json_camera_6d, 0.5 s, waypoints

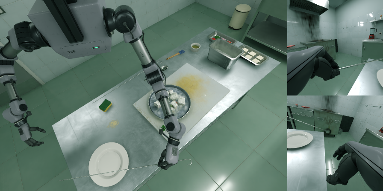R -661 273 972, 47 45 76, 12 82 -56, 59, tips 15 10 124, 24 84 126, 5 84 125, -14 84 122, -36 84 110. L 90 380 818, -47 74 49, -8 -59 81, 0, tips 15 -40 124, 21 -50 125, 5 -47 124, -12 -43 56, -28 -41 51. Base. Camera 1061, -11 -54 -83
{"right": {"position": [-0.661, 0.273, 0.972], "rotation": [0.874, -0.355, -0.332, 0.122, 0.821, -0.557], "gripper": 0.059, "thumb": [0.015, 0.010, 0.124], "index": [0.024, 0.084, 0.126], "middle": [0.005, 0.084, 0.125], "ring": [-0.014, 0.084, 0.122], "little": [-0.036, 0.084, 0.110]}, "left": {"position": [0.090, 0.380, 0.818], "rotation": [-0.881, -0.334, -0.334, -0.083, -0.586, 0.806], "gripper": 0.000, "thumb": [0.015, -0.040, 0.124], "index": [0.021, -0.050, 0.125], "middle": [0.005, -0.047, 0.124], "ring": [-0.012, -0.043, 0.056], "little": [-0.028, -0.041, 0.051]}, "base": [0.000, 0.000, 0.000]}

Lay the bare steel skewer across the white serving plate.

{"right": {"position": [-0.660, 0.274, 0.972], "rotation": [0.874, -0.354, -0.332, 0.122, 0.822, -0.557], "gripper": 0.059, "thumb": [0.015, 0.009, 0.124], "index": [0.024, 0.084, 0.126], "middle": [0.005, 0.084, 0.125], "ring": [-0.014, 0.084, 0.122], "little": [-0.036, 0.084, 0.110]}, "left": {"position": [0.092, 0.380, 0.818], "rotation": [-0.880, -0.335, -0.336, -0.084, -0.587, 0.805], "gripper": 0.000, "thumb": [0.018, -0.053, 0.119], "index": [0.021, -0.047, 0.124], "middle": [0.005, -0.046, 0.123], "ring": [-0.012, -0.043, 0.056], "little": [-0.028, -0.040, 0.051]}, "base": [0.018, -0.054, -0.043]}
